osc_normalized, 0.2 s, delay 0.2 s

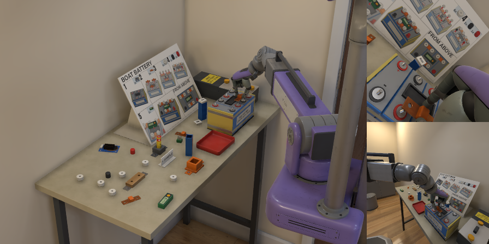R 485 -498 147, -1 -10 -99, 99 -13 0, 0, tips 15 32 122, 16 62 122, 7 32 70, -8 29 65, -17 31 57. Base. Camera -219 1504 1245, 37 -78 -50, -90 -44 0

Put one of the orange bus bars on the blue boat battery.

[0.000, 0.001, -0.004, 0.000, 0.000, 0.000, 1.00, 0.000, 0.000, 0.000, 0.000, 0.000, 0.000, 0.000, 0.000, 0.000, 0.000, 0.000, 0.000, 0.000, 0.000, 0.000, 0.000, 0.000, 0.000]
